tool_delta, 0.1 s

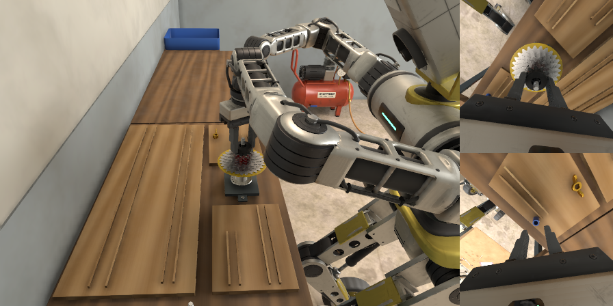R 82 458 884, 0 100 0, -89 0 46, 32. L 38 421 650, 0 100 1, -85 0 -52, 41. Base. Camera 554, 1 57 82, 100 -1 0

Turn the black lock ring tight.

R500500500 L500500499499501506490 B500500500
